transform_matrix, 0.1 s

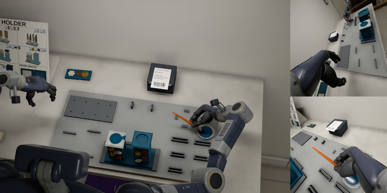R 572 -353 75, -38 61 -69, 92 30 -24, 3, tips 17 37 124, 24 56 127, 6 54 124, -10 42 57, -20 38 53. L 484 240 221, 1 0 -100, -58 82 0, 60, tips 14 -9 124, 24 -84 125, 6 -84 125, -10 -40 66, -21 -39 60. Base. Camera -415 -357 1621, 57 12 -81, 18 -98 -2
right matrix: -0.057 0.922 -0.382 0.572 0.732 0.299 0.612 -0.353 0.678 -0.245 -0.693 0.075; gripper: 0.003; thumb: 0.017 0.037 0.124; index: 0.024 0.056 0.127; middle: 0.006 0.054 0.124; ring: -0.010 0.042 0.057; little: -0.020 0.038 0.053
left matrix: -0.817 -0.576 0.007 0.484 -0.576 0.817 0.000 0.240 -0.006 -0.004 -1.000 0.221; gripper: 0.060; thumb: 0.014 -0.009 0.124; index: 0.024 -0.084 0.125; middle: 0.006 -0.084 0.125; ring: -0.010 -0.040 0.066; little: -0.021 -0.039 0.060
base: 0.000 0.000 0.000

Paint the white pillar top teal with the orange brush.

right matrix: -0.058 0.922 -0.382 0.571 0.731 0.300 0.613 -0.347 0.679 -0.244 -0.692 0.099; gripper: 0.000; thumb: 0.021 0.078 0.100; index: 0.019 0.034 0.116; middle: 0.005 0.037 0.114; ring: -0.011 0.042 0.056; little: -0.019 0.038 0.054
left matrix: -0.817 -0.576 0.007 0.484 -0.576 0.817 -0.001 0.240 -0.006 -0.005 -1.000 0.222; thumb: 0.015 -0.009 0.124; ring: -0.010 -0.041 0.065
